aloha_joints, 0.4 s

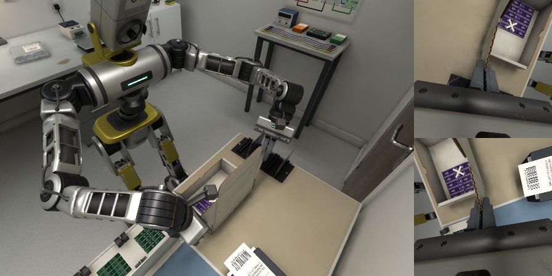R joints 72 27 -46 68 -97 98 -51, 567 -138 145, 5 47 -88, 100 -9 1, 2. L joints 78 38 -61 78 -86 87 -40, 550 155 146, 11 -46 -88, -97 -22 0, 2. Torso joints 382. Base. Camera 748 -314 707, -48 50 -72, 70 71 3
[1.355, 0.668, -1.062, 1.365, -1.506, 1.515, -0.690, 0.02, 1.264, 0.468, -0.802, 1.181, -1.700, 1.707, -0.883, 0.02, 0.382, 0.000, 0.000, 0.000]

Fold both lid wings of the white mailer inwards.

[1.331, 0.749, -1.078, 1.597, -1.624, 1.420, -0.252, 0.00, 1.189, 0.551, -0.791, 1.442, -1.778, 1.625, -0.467, 0.00, 0.382, 0.000, 0.000, 0.000]
